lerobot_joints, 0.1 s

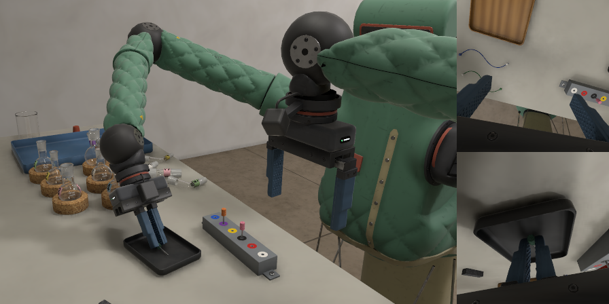R joints 122 47 -127 117 -47 43 -51, 674 -103 21, -5 59 -81, -100 -9 0, 9. L joints 119 53 -94 120 -65 98 -112, 606 211 212, 0 0 -100, 0 -100 0, 110. Torso joints 465. Camera 1018 577 474, -57 -75 -33, -80 60 2
{"right_j1.pos": 122.4, "right_j2.pos": 47.2, "right_j3.pos": -126.8, "right_j4.pos": 117.2, "right_j5.pos": -46.9, "right_j6.pos": 42.9, "right_j7.pos": -51.4, "right_grip.pos": 8, "left_j1.pos": 119.5, "left_j2.pos": 53.2, "left_j3.pos": -93.7, "left_j4.pos": 119.7, "left_j5.pos": -65.0, "left_j6.pos": 98.4, "left_j7.pos": -112.3, "left_grip.pos": 100, "t1.pos": 465.4}

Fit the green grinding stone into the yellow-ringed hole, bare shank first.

{"right_j1.pos": 122.8, "right_j2.pos": 47.2, "right_j3.pos": -126.7, "right_j4.pos": 117.2, "right_j5.pos": -46.7, "right_j6.pos": 43.4, "right_j7.pos": -51.1, "right_grip.pos": 0, "left_j1.pos": 119.5, "left_j2.pos": 53.2, "left_j3.pos": -93.7, "left_j4.pos": 119.7, "left_j5.pos": -65.0, "left_j6.pos": 98.4, "left_j7.pos": -112.2, "left_grip.pos": 100, "t1.pos": 465.4}
